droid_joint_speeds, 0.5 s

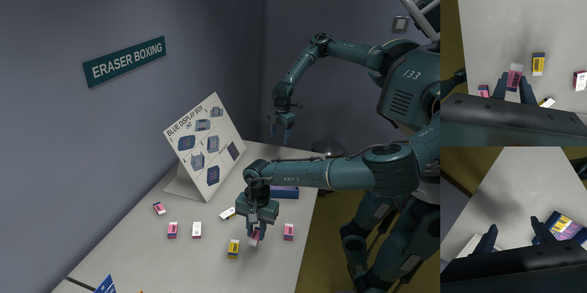R joints 98 46 -120 105 90 -66 18, 440 -217 111, 0 0 -100, -64 77 0, 71. L joints 85 44 -109 76 92 -68 -77, 530 298 72, 0 0 -100, 94 -33 0, 25. Torso joints 485. Base. Camera 539 937 728, 12 -86 -50, -99 -12 -3

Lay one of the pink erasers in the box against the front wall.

[0.00, 0.00, 0.00, 0.00, 0.00, 0.00, 0.00, 0.36, 0.06, -0.27, -0.05, 0.51, -0.18, 0.00, 1.11, 0.81, 0.001, 0.000, 0.000, 0.000]
